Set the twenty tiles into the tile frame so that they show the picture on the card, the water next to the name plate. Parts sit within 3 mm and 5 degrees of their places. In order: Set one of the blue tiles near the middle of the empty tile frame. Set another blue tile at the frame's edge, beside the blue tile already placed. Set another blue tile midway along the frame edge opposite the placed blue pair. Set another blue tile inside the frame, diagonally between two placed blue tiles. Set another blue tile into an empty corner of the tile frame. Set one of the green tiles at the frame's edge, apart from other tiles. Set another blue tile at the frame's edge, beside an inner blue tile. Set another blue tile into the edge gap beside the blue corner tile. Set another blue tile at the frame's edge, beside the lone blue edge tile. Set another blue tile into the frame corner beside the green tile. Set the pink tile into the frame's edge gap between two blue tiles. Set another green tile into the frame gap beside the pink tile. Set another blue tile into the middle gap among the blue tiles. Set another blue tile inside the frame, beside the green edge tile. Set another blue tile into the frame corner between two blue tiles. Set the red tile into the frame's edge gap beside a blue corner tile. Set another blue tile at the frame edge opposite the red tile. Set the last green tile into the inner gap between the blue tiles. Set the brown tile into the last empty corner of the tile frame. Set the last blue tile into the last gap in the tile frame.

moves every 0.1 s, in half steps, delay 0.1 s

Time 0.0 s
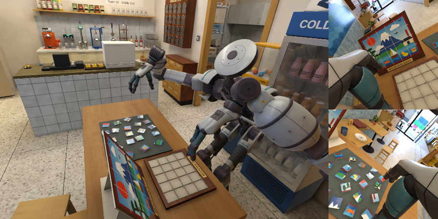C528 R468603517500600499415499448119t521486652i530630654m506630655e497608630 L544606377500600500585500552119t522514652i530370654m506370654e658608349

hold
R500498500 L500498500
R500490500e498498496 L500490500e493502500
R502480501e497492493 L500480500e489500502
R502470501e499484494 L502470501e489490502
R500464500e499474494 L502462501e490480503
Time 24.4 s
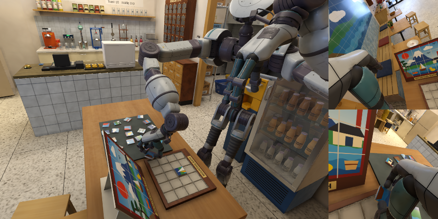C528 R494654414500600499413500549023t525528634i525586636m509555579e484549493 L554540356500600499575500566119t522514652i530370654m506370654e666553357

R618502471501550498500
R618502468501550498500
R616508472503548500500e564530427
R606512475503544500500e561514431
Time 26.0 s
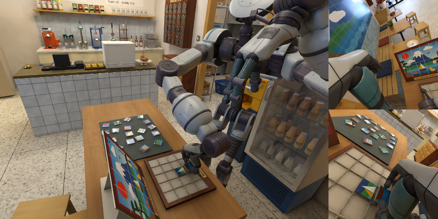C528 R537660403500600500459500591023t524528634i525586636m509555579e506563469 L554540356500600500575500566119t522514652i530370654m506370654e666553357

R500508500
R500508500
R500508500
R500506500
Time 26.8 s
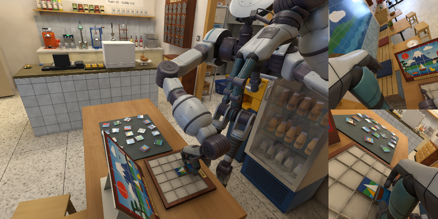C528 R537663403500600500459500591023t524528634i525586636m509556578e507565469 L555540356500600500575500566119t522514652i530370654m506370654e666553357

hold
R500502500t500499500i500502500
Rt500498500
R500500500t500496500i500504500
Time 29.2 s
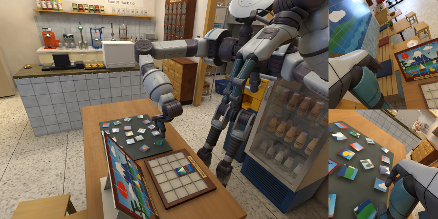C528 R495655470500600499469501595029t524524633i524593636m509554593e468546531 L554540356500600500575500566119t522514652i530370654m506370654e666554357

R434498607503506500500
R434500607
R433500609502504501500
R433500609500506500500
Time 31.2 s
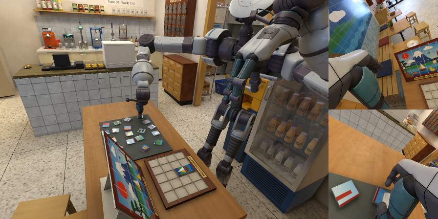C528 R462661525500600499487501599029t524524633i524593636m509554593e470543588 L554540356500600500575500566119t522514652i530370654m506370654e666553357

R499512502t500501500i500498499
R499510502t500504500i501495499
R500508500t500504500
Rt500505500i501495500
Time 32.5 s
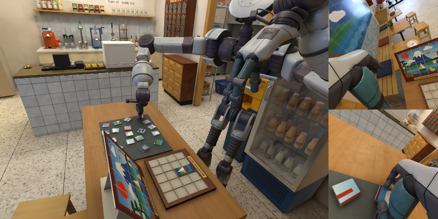C528 R462661524500600499487501599022t524528634i525587635m509554586e471543588 L554540356500600500575500566119t522514652i530370654m506370654e666553357

R507482476t501514495m500500496
R515482452501496498500
R520480426m500500496e485494435
R528484402502494501500e481496406
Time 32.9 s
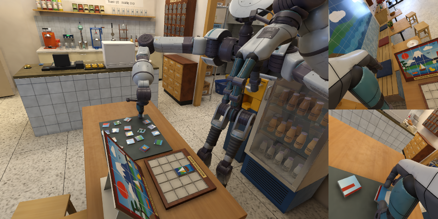C528 R465656512500600500485500599022t524528634i525587635m509554581e469542580 L554540356500600499575500566119t522514652i530370654m506370654e666553357

R534492387502492501500e483502390
R537496379500492500500m500502498e487510383
R536496376498494499500e494510383
R537498379500494500500e502512384
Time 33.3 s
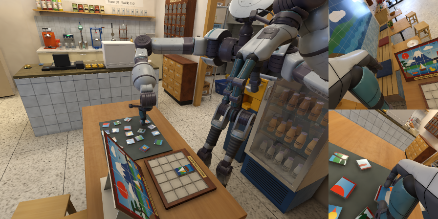C528 R473655486500600500480500598023t524528634i525587635m509556578e466544555 L554540356500600499575500566119t522514652i530370654m506370654e665554357

R537498379500492500500e509512384
R537500379498492499500e515512386
R538500377498492499500
R537498379499492502500
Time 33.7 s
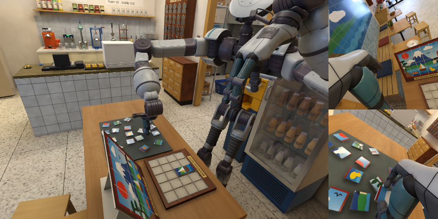C528 R480655463501600501475500597023t524528634i525587635m509556578e469546530 L554540356500600499575500566119t522514652i530370654m506370654e666553357

R537498379499492502500
R537498379498492499500
R537498379498492499500
R537498379497492500500
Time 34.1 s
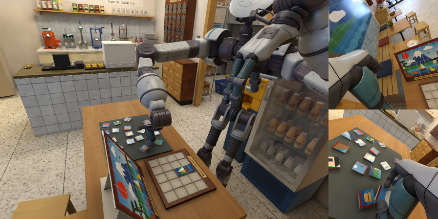C528 R488655437501600501470499595023t524528634i525587635m509556578e477550506 L554540356500600499575500566119t522514652i530370654m506370654e666553357

R538498377497492500500
R538500377499492502500e562510395
R537502379499494502500e571512396
R536506383498494503500
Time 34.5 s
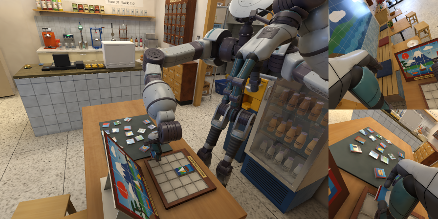C528 R496655411501600501465499594023t524528634i525587635m509556578e491554483 L554540356500600499575500566119t522514652i530370654m506370654e665554357

R532508393496492502500
R526514411
R519516432497496500500e557542454
R510512458e536542477
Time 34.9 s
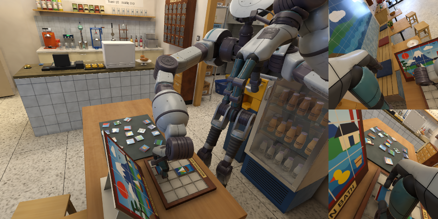C528 R503658390502600501461500592023t524528634i525587635m509556578e507560468 L555540356500600499575500566119t522514652i530370654m506370654e666553357

R504510481498498503500e517528493
R499504492498498503500e506512499
hold
hold
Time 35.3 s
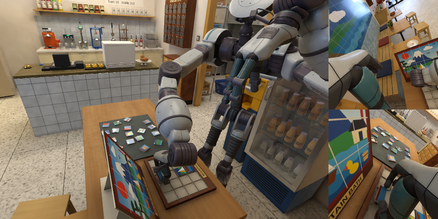C528 R503659388500600500460500592023t524528634i525587635m509556578e510564466 L554540356500600499575500566119t522514652i530370654m506370654e666553357

hold
R500506500
R498510499e502516504
R498512499e502524504
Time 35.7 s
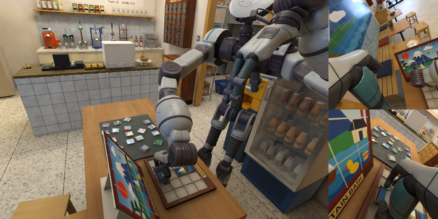C528 R502660388500600500460500592023t524528634i525587635m509556578e510566466 L554540356500600500575500566119t522514652i530370654m506370654e666553357

R500510500e501522506
R500508500e502518504
R500506500e504516505
R500506500e504516505
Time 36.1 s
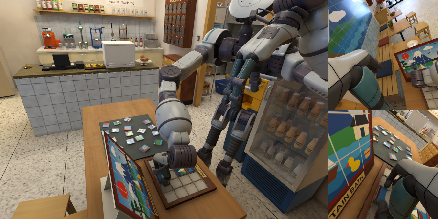C528 R502662388500600500460500592023t524528634i525587635m509556578e510570467 L554540356500600499575500566119t522514652i530370654m506370654e666553357

R500506500t500511496i501490496e502516504
R500506500t500504499i500496499
Rt500499500i501500500
Ri500501500
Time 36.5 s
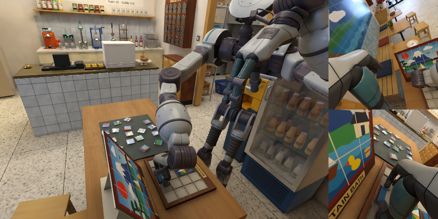C528 R502663388500600500460500592023t524528634i525587636m509556578e511572468 L554540356500600499575500566119t522514652i530370654m506370654e666553357

Rt500498500
Ri499502500
Rt500496500i499505500m500499506
Rt500497500m500498509
Rt500498499i500503499m500499510
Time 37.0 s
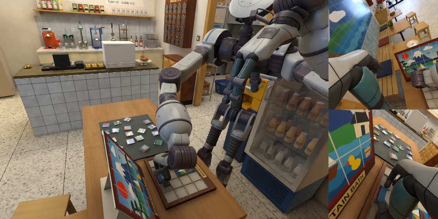C528 R502663388500600500460500592028t524525634i525591636m509555582e511572468 L554540356500600499575500566119t522514652i530370654m506370654e666553357

R500498500m500500507
R500490500500498500500m500500505
R499482502m500500504
R496480512t500501500
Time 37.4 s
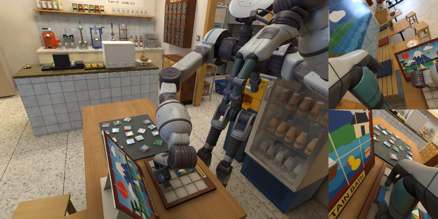C528 R502661388500600500459500591029t524524633i525592635m509554592e510571468 L554540356500600500575500566119t522514652i530370654m506370654e666553357

R492482526e468478521
R483482549e449456535
R475480570e434440549
R462484596e421450574
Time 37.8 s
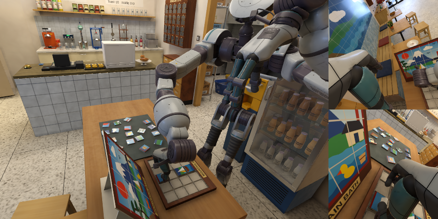C528 R499657397499600499459500591028t524525633i525592635m509554593e499563475 L554540356500600500575500566119t522514652i530370654m506370654e666553357

R452490613
R441496618e423458595
R435498616e434450590
R430496610e443460594
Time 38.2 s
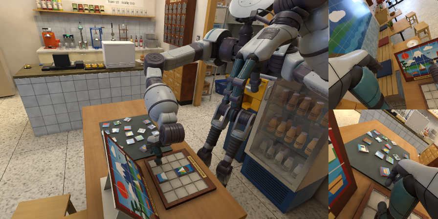C528 R490655418499600499459501591028t524525633i525592635m509554593e483553495 L554540356500600500575500566119t522514652i530370654m506370654e666553357

R425498606
R417498600
R413500595503498500500
R404498587
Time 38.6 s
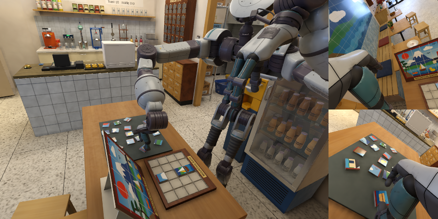C528 R471655443500600500458500591028t524525633i525592635m509554593e473549516 L554540356500600500575500566119t522514652i530370654m506370654e666553357

R400498579
R395498573
R392498566500500500500
R387500560
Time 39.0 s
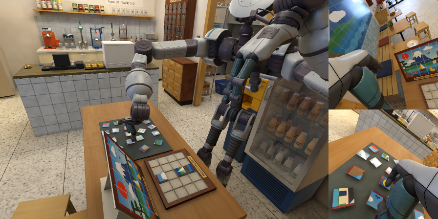C528 R451655457500600500458500591028t524525633i525592635m509554593e469547532 L554540356500600500575500566119t522514652i530370654m506370654e666553357

R384502553
R387506542
R393510534
R409514524
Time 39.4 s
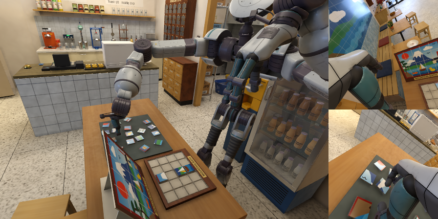C528 R427655468501600500458500591028t524525633i525592635m509554593e468547538 L554540356500600499575500566119t522514652i530370654m506370654e666553357

R432516516
R458514507
R478508504
R491502499
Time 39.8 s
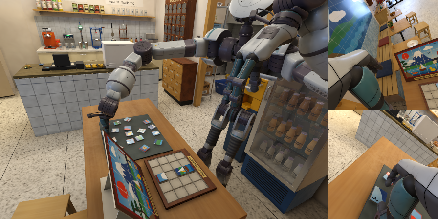C528 R414658472501600500458500591028t524525633i525592635m509554593e468550537 L554540356500600499575500566119t522514652i530370654m506370654e666553357

R498500499
hold
hold
R500510497
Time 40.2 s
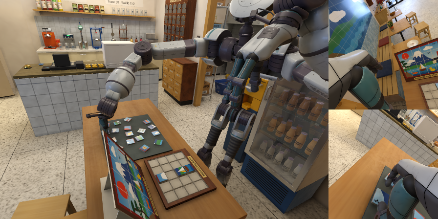C528 R413658472500600500458500591028t524525633i525592635m509554593e468550536 L554540356500600499575500566119t522514652i530370654m506370654e666553357

R500518497
R501518498
R500512500500498500500t500502500i500499500
R499510502t500505500i500495500
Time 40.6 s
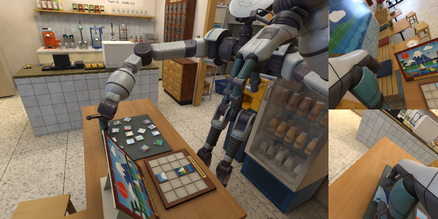C528 R413661471500600500458500591028t524525633i525592635m509554593e468552535 L554540356500600500575500566119t522514652i530370654m506370654e666553357

R499510502
Rt500504500i500495500
Ri500495500
Rt500502500
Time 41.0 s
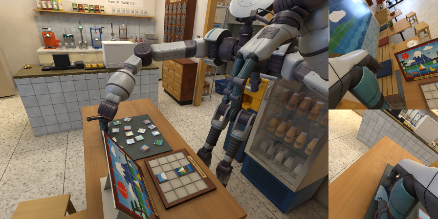C528 R413663472500600500457500590021t524530633i525587635m509554593e469553535 L554540356500600499575500566119t522514652i530370654m506370654e666553357

Rt500502500i500501500
Rt500503500
hold
Rt500503500
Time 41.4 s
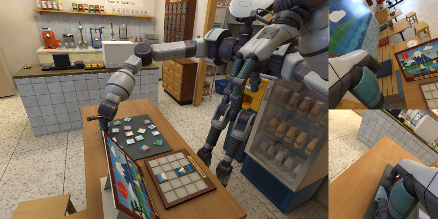C528 R413663471500600500457500590018t524533633i525587635m509554593e469553535 L555540356500600500575500566119t522514652i530370654m506370654e666553357

Rt500503500
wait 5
Rt500497501i500499500
Rt501501499i501495498m500500498
Rt501506498i502490497m500499496
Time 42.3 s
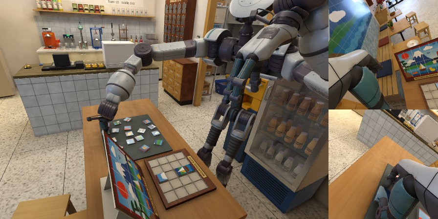C528 R413663472500600500457500590016t524535633i525587635m509554593e468553535 L554540356500600500575500566119t522514652i530370654m506370654e666553357

Rt501510496i502488496
Rt500509497m500500496
Rt500507498i500494499m500500496
Rt499491504i499504504m500501504
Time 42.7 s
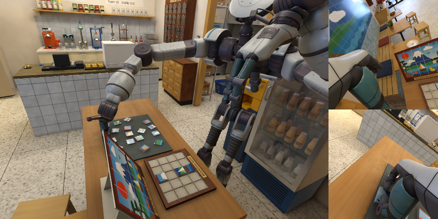C528 R413663472500600500457500590000t525545629i527574631m509554587e469553535 L554540356500600499575500566119t522514652i530370654m506370654e666553357

Rt499493504i499502504
Rt499497503i499499503
Rt500503501
R500500500t500498500i499505501
